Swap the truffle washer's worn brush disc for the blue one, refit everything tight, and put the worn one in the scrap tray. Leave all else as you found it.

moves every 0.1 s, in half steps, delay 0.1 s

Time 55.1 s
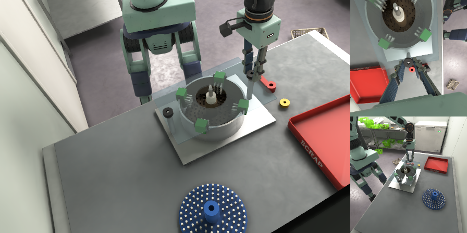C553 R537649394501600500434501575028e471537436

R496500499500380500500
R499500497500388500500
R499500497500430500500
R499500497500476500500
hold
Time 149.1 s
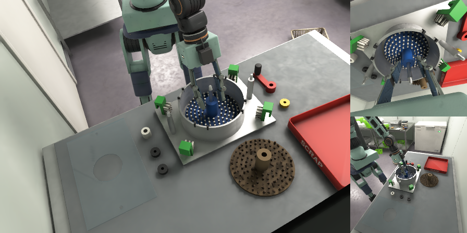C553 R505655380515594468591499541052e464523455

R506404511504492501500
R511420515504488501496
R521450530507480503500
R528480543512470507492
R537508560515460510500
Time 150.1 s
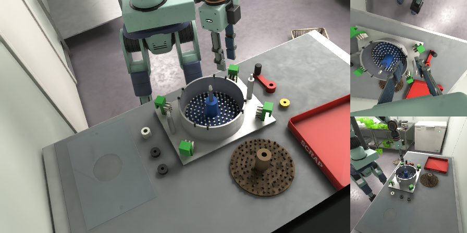C553 R522645407507600496551500586043e466523456

R520542536505476509500
R513530522502486505500
R506520511501492503500
R502514507502496501500
hold
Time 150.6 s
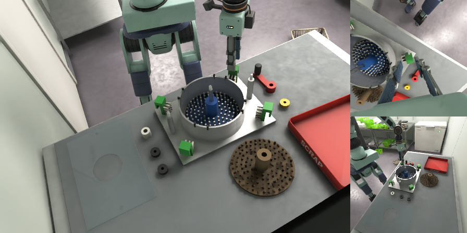C553 R526655414501600500535500594043e471526451

R502502501500500500500
hold
hold
R500512500
R499526502
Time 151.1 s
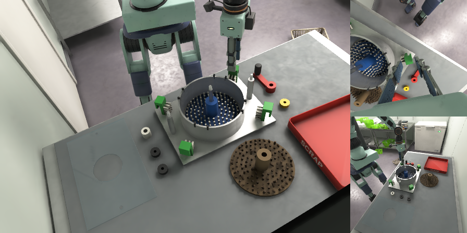C553 R526655414501600500535500594043e471527450

R499528502
R500522500
R500516500
R500512500
hold
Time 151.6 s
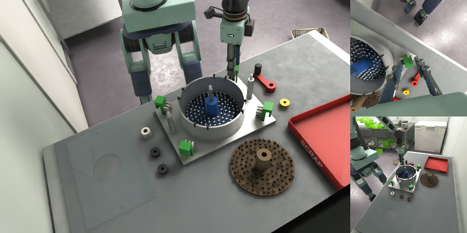C553 R526662415501600500535499594043e473529447

hold
R500500500500498500473
hold
hold
hold
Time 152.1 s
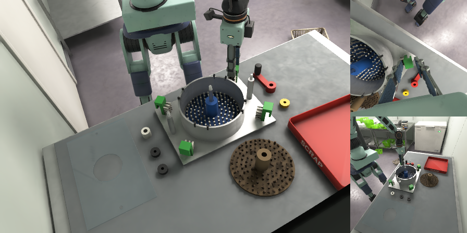C553 R526662415501600500534499594030e473529447

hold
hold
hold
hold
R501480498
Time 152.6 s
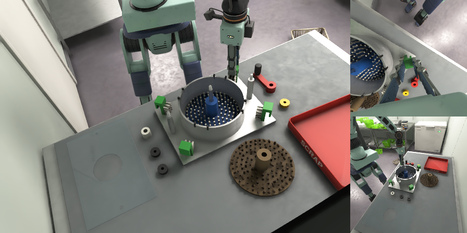C553 R526662415501600500534499594025e473529447

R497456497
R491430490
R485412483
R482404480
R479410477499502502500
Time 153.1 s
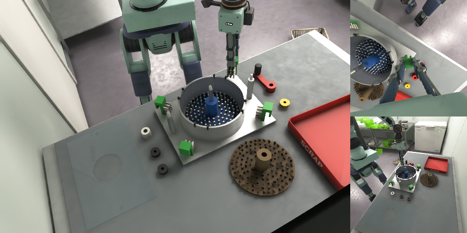C553 R524645412501600500534500594026e466523457

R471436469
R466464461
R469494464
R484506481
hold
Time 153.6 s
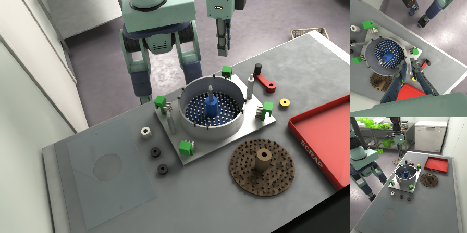C553 R517634404501600500535500594016e463521460

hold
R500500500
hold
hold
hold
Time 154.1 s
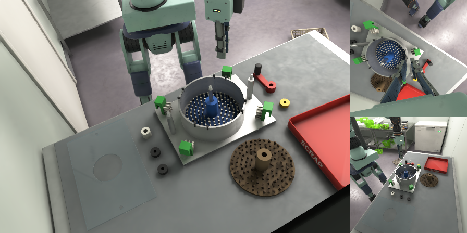C553 R517634404501600500535500594016e463521460

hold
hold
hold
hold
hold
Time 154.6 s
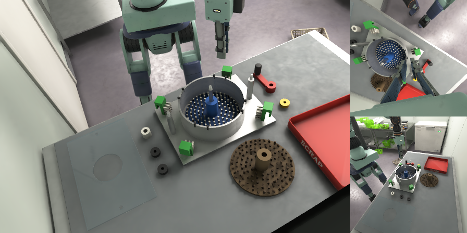C553 R517634404501600499535500594016e463521460

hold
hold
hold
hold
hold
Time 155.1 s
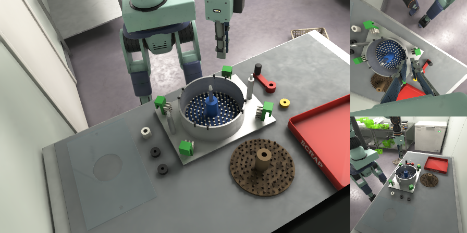C553 R517634404501600499535500594016e463521460

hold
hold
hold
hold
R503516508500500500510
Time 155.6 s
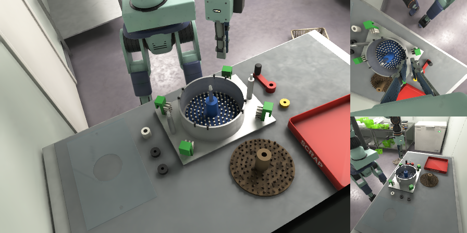C553 R517634404501600499535500594016e463521460

R506534517500498500526
R511554528500496500500
R513566533501496498500
R511564532
R509552525500498500500
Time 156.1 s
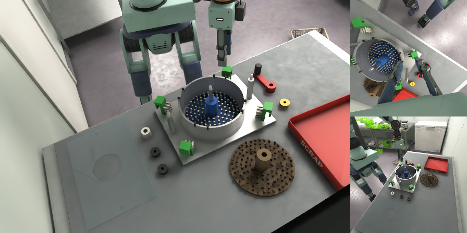C553 R519647410501600500532500595042e466524455

R507536520
R506524513500498500500
R502516507
R500510504
R501504503
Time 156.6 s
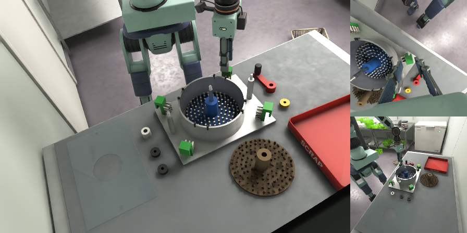C553 R520655414501600500531500595042e468525453

hold
hold
R500514500
R502526501
R502528501
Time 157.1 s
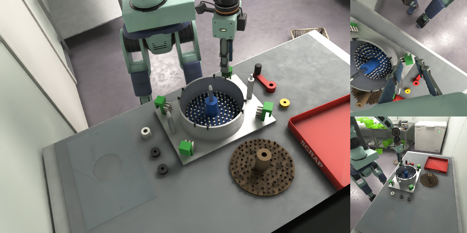C553 R521657414501600500531500595042e469526451

R500524500
R500516500
R500510500
hold
hold
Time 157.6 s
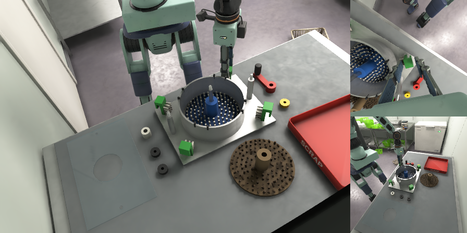C553 R521662414501600500531500595042e471528449

R500500500500500500474
hold
hold
hold
hold
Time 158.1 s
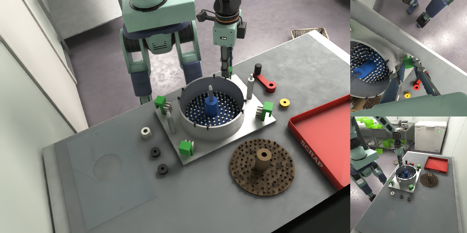C553 R521662414501600500531500595025e471528449

hold
hold
hold
R500480500
R499456497
R497428497
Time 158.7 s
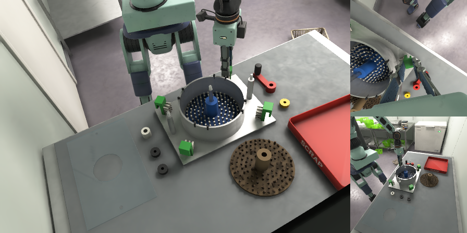C553 R521659414501600500531500595025e469526451

R496410494
R495406490
R491412484
R486436471500502500500
R479466455500504500500
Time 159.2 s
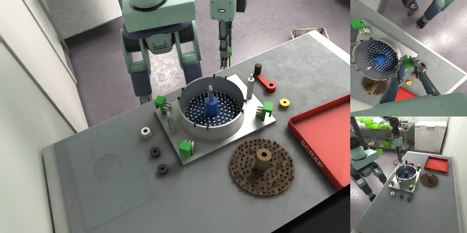C553 R519636411501600499531500595025e463520463

R477500450502504501500
R477528454502504501500
R484548470
R491556484
R498548495
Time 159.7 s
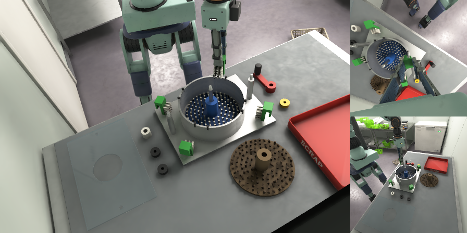C553 R514641401501600501534499594025e463524454

R502534501
R501522503
R499514502
hold
hold
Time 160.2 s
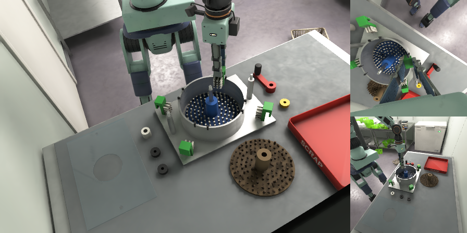C553 R514648400501600500534499594025e464525451

hold
R502500501
R502502505
R503506508498500499500
R502508505
R499510502
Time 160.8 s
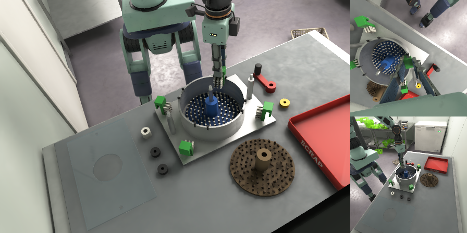C553 R514649401501600499534500594025e465525452

R500510500
R500510500
R500510500
R500512500
R500512500
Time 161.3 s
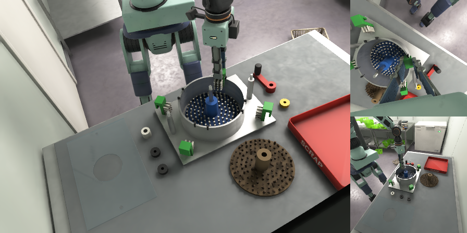C553 R514652401501600499534500594025e465526450

R500510500
R500510500
R500510500
R500510500
R500508500
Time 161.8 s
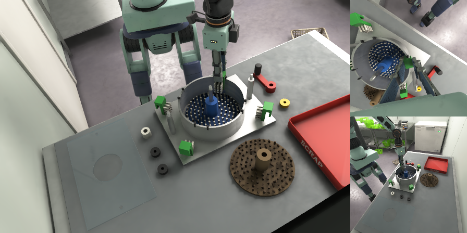C553 R514655401501600499534500594025e466527448

hold
hold
R500502500500502500517
hold
hold
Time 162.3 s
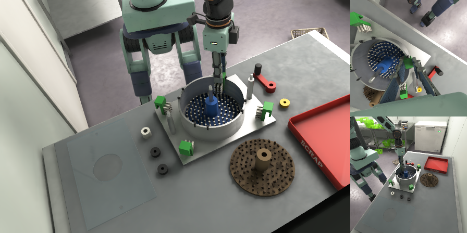C553 R514655401501600499535500594030e466527448

hold
hold
hold
R500480500
R501460498
R505446493500508500500
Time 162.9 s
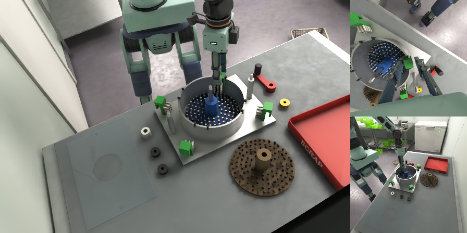C553 R514653401501600499535500594042e465526450

R514446486500522500500
R530456473502542501500
R546472460502564501500
R558488445500582500500
R565494438500592500500
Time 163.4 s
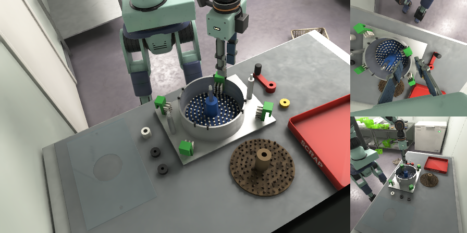C553 R522642395501600500567499574042e471528449

R564504441500592500500
R558516445498586499500
R555528448498582499500
R554536450498578499500
R545544457498564499500e542550465
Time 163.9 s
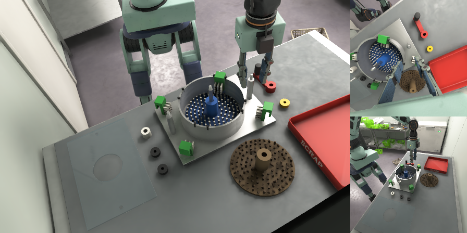C553 R538645379500600500600500502042e486540438

R531542469498546499500e530540473
R518534481499530497500
R513524490499520497500
R507514492498512499500
R504508495498506499500
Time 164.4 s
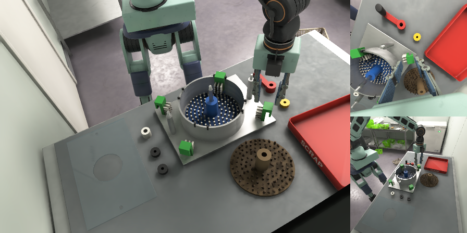C553 R545654373501600500595499467042e492548433

R503504497
R500502500
R500500500500500500500
hold
R500502500
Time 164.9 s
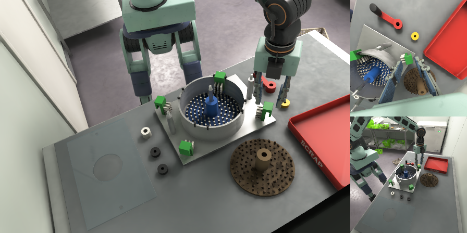C553 R545655373501600500594499466042e492548433

R502514501
R504526500
R503528499
R501522498
R499516502
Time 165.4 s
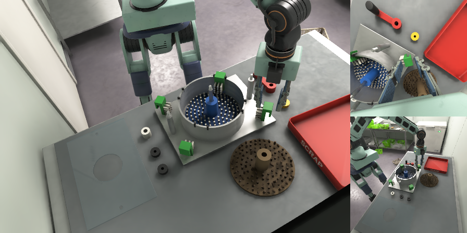C553 R546660372501600500594499466042e494551432

R499512502
hold
hold
R501500498500500500474
hold
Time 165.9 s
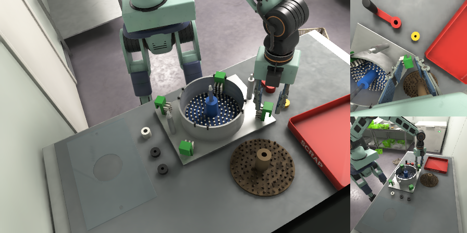C553 R546662373501600500594499466042e494551432

R500500500
hold
hold
hold
hold
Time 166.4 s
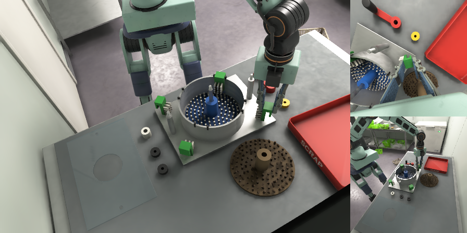C553 R546662373501600500594499466025e494551432

hold
R498480499
R496456500
R487428499
R478410500
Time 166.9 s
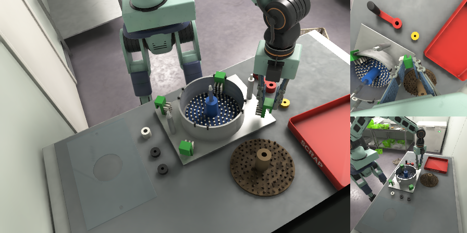C553 R545653372501600499594499466025e492547434

R472404500
R468410498
R458434496
R449464497
R444500500
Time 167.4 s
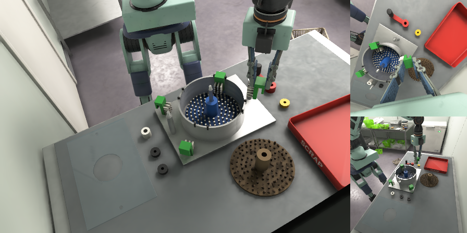C553 R534633372501600499594499466025e483538440

R449526499
R467548498
R484558498
R496550500
R499532502
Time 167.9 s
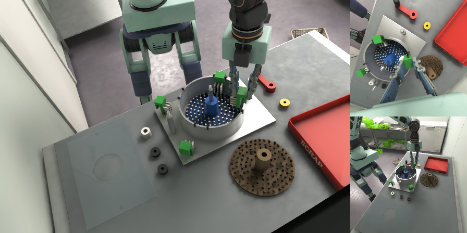C553 R527645372501600500594499466025e481538438

R500520500
R500514500
hold
hold
R500500500
hold
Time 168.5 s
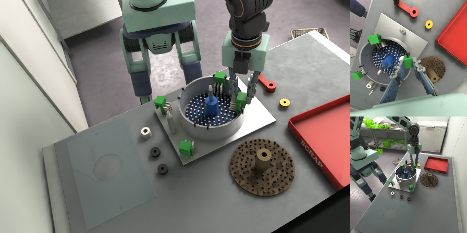C553 R527648372501600500594499466025e482539437

hold
R504500500
R510502497
R508506497
R503510499
R500512500
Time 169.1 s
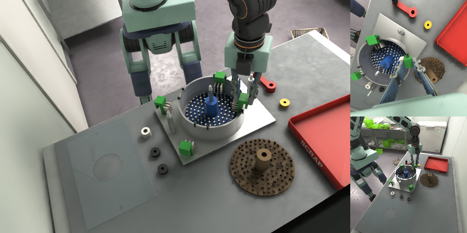C553 R528649371501600500594499466025e483540436

R500512500
R500510500
R500510500
R500510500
R500512500
